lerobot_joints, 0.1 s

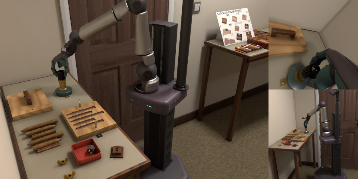R joints 47 8 -9 110 -12 26 20, 320 -393 119, 0 1 -100, 39 -92 0, 34, tips 15 22 124, 24 71 125, 6 71 125, -10 43 56, -22 41 51. Torso joints 609. Base. Camera 1079 676 674, -71 -53 -47, -59 80 -1
{"j1.pos": 47.3, "j2.pos": 8.0, "j3.pos": -9.2, "j4.pos": 110.2, "j5.pos": -11.8, "j6.pos": 26.1, "j7.pos": 20.1, "grip.pos": 36, "thumb_x.pos": 15.3, "thumb_y.pos": 22.0, "thumb_z.pos": 124.4, "index_x.pos": 24.1, "index_y.pos": 71.1, "index_z.pos": 125.2, "middle_x.pos": 6.3, "middle_y.pos": 71.2, "middle_z.pos": 124.7, "ring_x.pos": -10.1, "ring_y.pos": 43.3, "ring_z.pos": 55.8, "little_x.pos": -21.8, "little_y.pos": 41.4, "little_z.pos": 51.2, "t1.pos": 609.4, "forward.pos": 0.0, "left.pos": 0.0, "turn_left.pos": 0.0}

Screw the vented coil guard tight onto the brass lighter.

{"j1.pos": 29.4, "j2.pos": 10.1, "j3.pos": -22.9, "j4.pos": 108.7, "j5.pos": -29.0, "j6.pos": 34.1, "j7.pos": 55.0, "grip.pos": 21, "thumb_x.pos": 17.3, "thumb_y.pos": 43.7, "thumb_z.pos": 118.7, "index_x.pos": 22.7, "index_y.pos": 58.4, "index_z.pos": 122.5, "middle_x.pos": 6.1, "middle_y.pos": 60.5, "middle_z.pos": 121.0, "ring_x.pos": -10.3, "ring_y.pos": 43.6, "ring_z.pos": 55.5, "little_x.pos": -21.0, "little_y.pos": 40.5, "little_z.pos": 52.1, "t1.pos": 609.1, "forward.pos": 0.0, "left.pos": 0.1, "turn_left.pos": 0.0}
